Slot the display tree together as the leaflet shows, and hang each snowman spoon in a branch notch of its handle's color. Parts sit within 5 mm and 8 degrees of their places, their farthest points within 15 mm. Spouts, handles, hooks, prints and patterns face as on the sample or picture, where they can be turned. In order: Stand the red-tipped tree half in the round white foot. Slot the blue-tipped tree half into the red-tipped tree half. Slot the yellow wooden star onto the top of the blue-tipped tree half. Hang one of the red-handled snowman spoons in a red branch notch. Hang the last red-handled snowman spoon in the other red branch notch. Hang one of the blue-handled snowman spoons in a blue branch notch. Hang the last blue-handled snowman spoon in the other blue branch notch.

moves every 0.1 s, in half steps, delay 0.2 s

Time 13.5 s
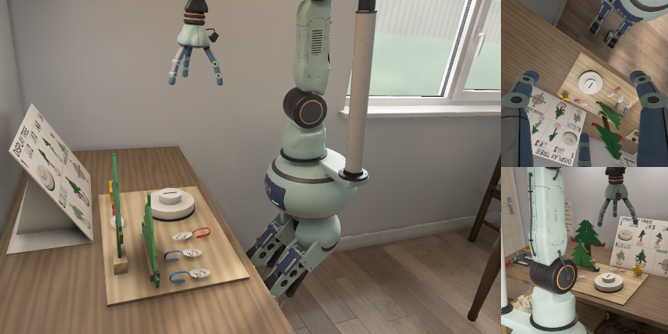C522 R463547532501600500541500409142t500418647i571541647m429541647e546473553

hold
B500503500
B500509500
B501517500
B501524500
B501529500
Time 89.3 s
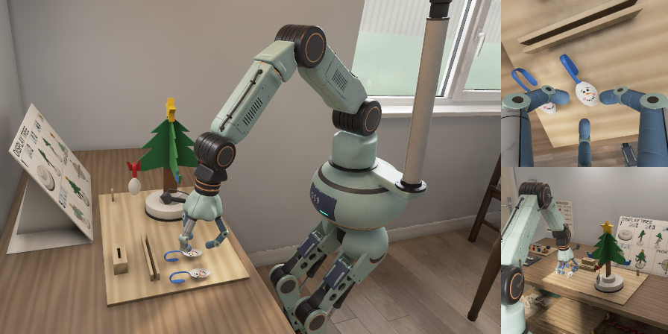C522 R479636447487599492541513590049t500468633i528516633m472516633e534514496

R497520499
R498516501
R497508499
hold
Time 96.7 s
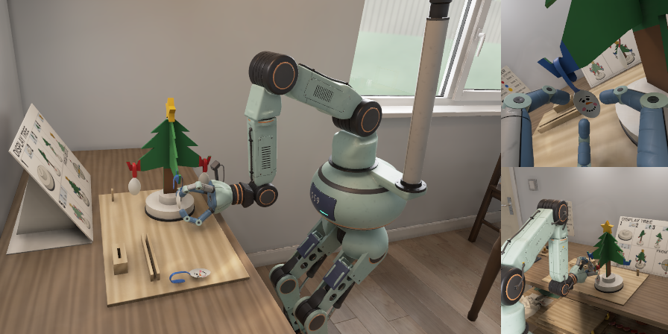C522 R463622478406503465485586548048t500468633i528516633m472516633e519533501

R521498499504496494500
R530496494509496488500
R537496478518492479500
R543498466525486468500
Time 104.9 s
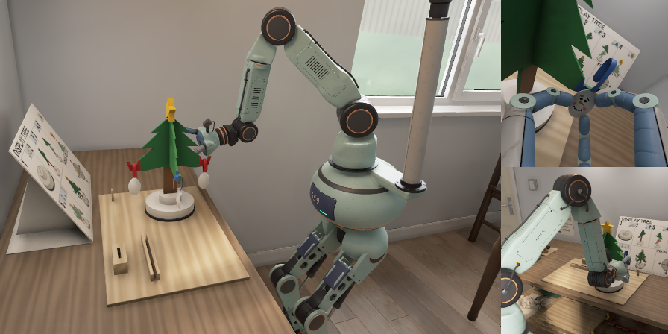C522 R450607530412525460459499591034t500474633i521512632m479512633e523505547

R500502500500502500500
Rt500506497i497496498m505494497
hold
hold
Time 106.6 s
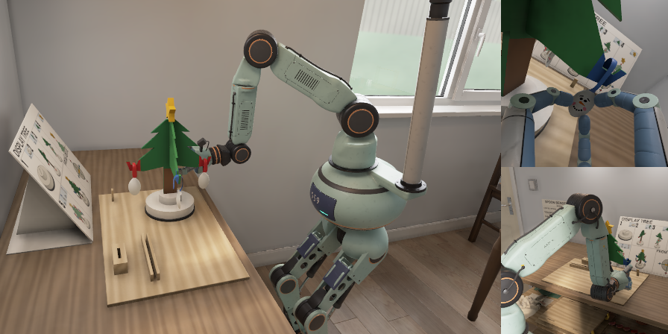C522 R444619527409514460460497591034t500474633i521512632m479512633e511523546

R497510499496500512500
R497506499
R498504501499500503500
R500502500
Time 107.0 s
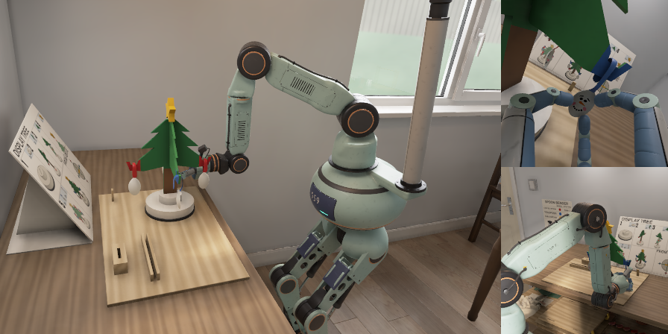C522 R443621527408503460460496592034t500474633i521512632m479512633e507532546

hold
hold
Rt500503498i499498499m503497498
R503500501t500501500i499500500m501500500
Rt500498500i502501500m498501500
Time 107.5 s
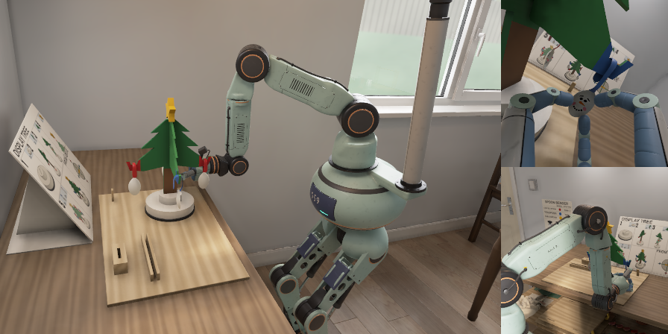C522 R443622527408502460460496592034t500474633i521512632m479512633e506533546

Rt500495500i504502500m496502500
Rt500492501i508504500m492504500
Rt500495500m494504500
Rt500498500
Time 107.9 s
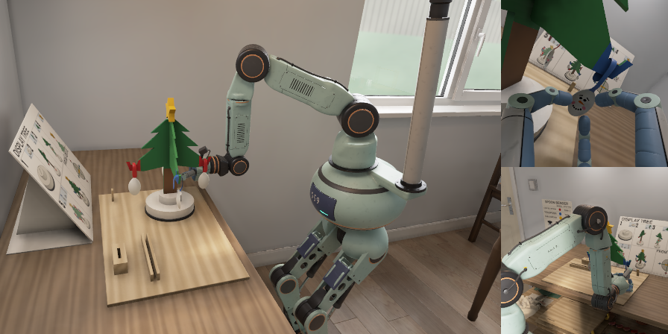C522 R443622527408502460460496592039t500471633i523513633m477513633e506533546

Ri501501501m499501500
hold
hold
R503500503
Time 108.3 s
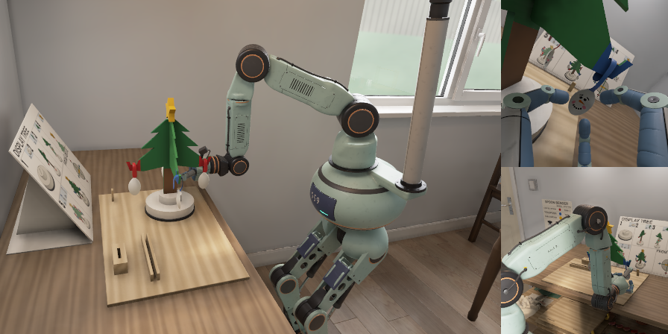C522 R443622527408502460460496592049t500467633i528516633m472516633e506533546

R508500506498500501500
R517496513
R526492520
R538484531
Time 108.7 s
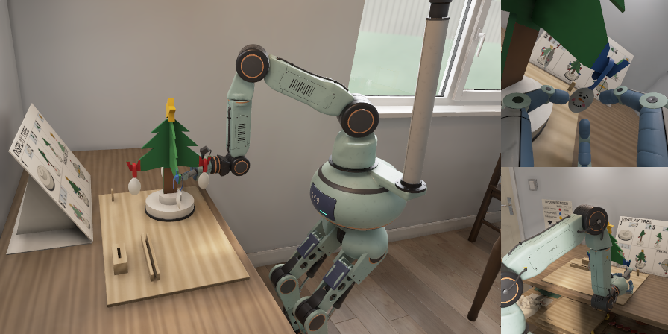C522 R444622528408502460460497592049t500467633i528516634m472516633e506533547

R546478539
R549474544
R550472546
R547474543
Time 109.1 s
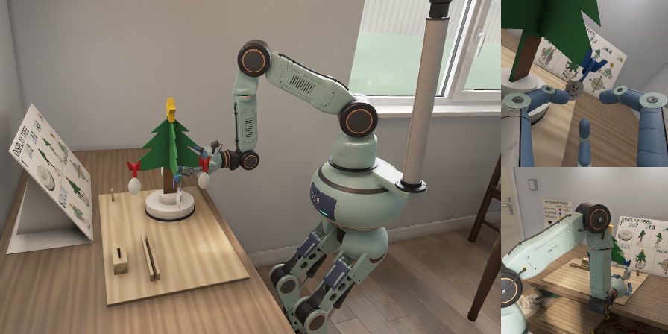C522 R453618535408502460460497592049t500467633i528516634m472516633e508530552

R537478534
R525484523
R515490514
R506496506
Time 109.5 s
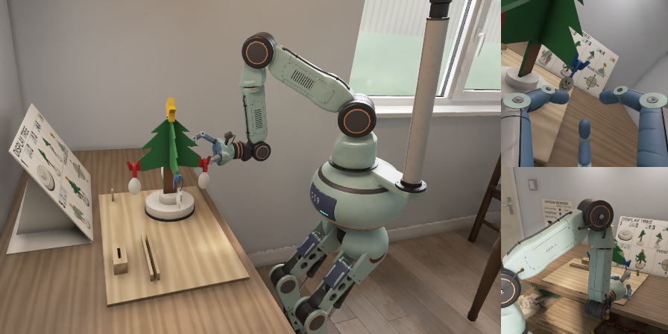C522 R462612544408502460460497592049t500467633i528516634m472516633e512525561

hold
R500500500498500501500
hold
hold
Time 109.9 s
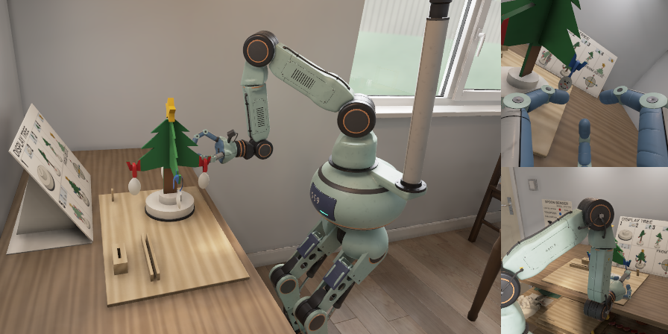C522 R464611545408501460460497592049t500467633i528516634m472516633e513524564

hold
hold
hold
hold
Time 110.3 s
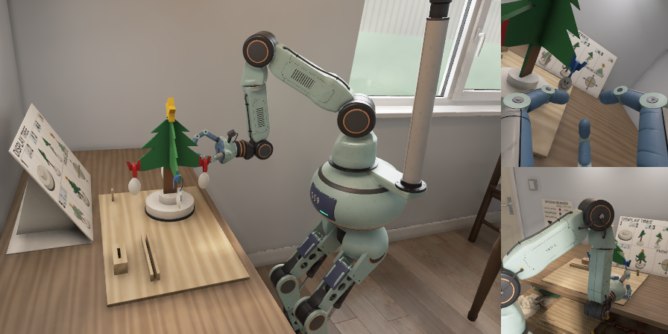C522 R464611545408501460460498592049t500467633i528516634m472516633e512524564

hold
hold
hold
hold
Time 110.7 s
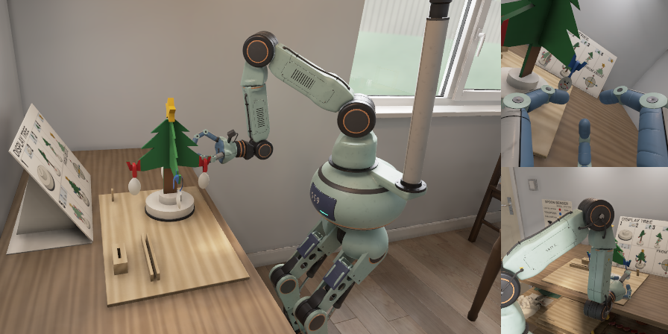C522 R464611545408501460460498592049t500467633i528516634m472516633e512524564

done
